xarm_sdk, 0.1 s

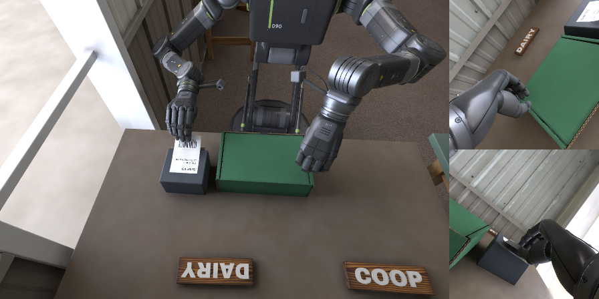R 613 -261 101, 78 6 -62, 61 11 78, 0, tips 15 41 123, 21 54 125, 4 55 125, -12 51 121, -27 52 109. L 651 61 120, -9 -1 -100, -94 33 8, 10, tips 15 -34 124, 21 -59 125, 4 -59 125, -13 -60 122, -28 -62 109. Base. Camera 1001 -58 649, -55 -14 -83, -17 98 -5
right.set_servo_cartesian([613.0, -261.2, 101.2, 128.2, 3.0, 96.6])
right.set_gripper_position(0)
right.move_thumb(15.2, 41.2, 123.4)
right.move_index(20.8, 54.3, 124.8)
right.move_middle(3.8, 54.8, 125.1)
right.move_ring(-12.3, 50.8, 121.4)
right.move_little(-27.4, 52.3, 109.2)
left.set_servo_cartesian([650.7, 60.6, 119.7, 175.2, -2.2, -109.1])
left.set_gripper_position(89)
left.move_thumb(15.2, -34.2, 123.9)
left.move_index(20.7, -59.3, 125.3)
left.move_middle(4.2, -59.3, 124.9)
left.move_ring(-12.5, -60.1, 121.9)
left.move_little(-27.7, -62.2, 109.4)
base.move(0.0, 0.0, 0.0)

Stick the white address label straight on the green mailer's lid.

right.set_servo_cartesian([610.8, -254.5, 137.6, 128.2, 3.0, 96.7])
right.move_thumb(15.2, 42.9, 123.2)
right.move_index(20.8, 52.3, 123.7)
right.move_middle(3.9, 54.4, 125.1)
right.move_ring(-12.3, 49.9, 120.9)
right.move_little(-27.5, 53.0, 109.2)
left.set_servo_cartesian([649.8, 60.7, 120.1, 175.2, -2.2, -109.1])
left.set_gripper_position(85)
left.move_thumb(15.3, -34.2, 123.9)
left.move_index(20.7, -58.9, 124.8)
left.move_middle(4.2, -59.2, 124.9)
left.move_ring(-12.6, -60.0, 121.9)
left.move_little(-27.8, -62.1, 109.4)
